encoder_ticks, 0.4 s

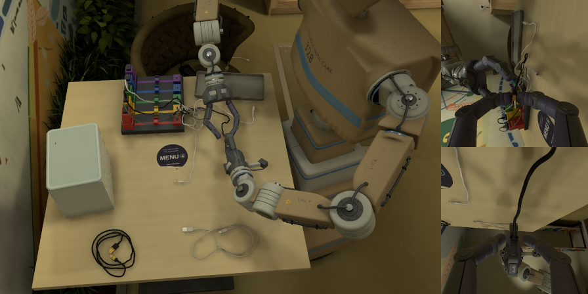R joints 93 29 -106 104 -22 5 -9, 404 24 111, 7 80 -60, -100 9 1, 26, tips 0 -21 146, 0 21 147. L joints 73 41 -96 89 -15 40 55, 408 49 104, -9 -96 -26, 4 26 -97, 2, tips 0 10 130, 0 -9 131. Torso joints 398. Base. Camera 685 730 1124, -20 -53 -82, -94 34 1
3104,2377,842,3237,1800,2109,1943,26,0,-21,146,0,21,147,2880,2515,960,3057,1873,2505,2668,2,0,10,130,0,-9,131,398,0,0,2048

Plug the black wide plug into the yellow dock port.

3149,2322,844,3224,1731,2090,2002,16,0,-16,145,0,13,145,2880,2515,959,3057,1873,2505,2668,0,0,-10,112,0,24,99,398,0,0,2048
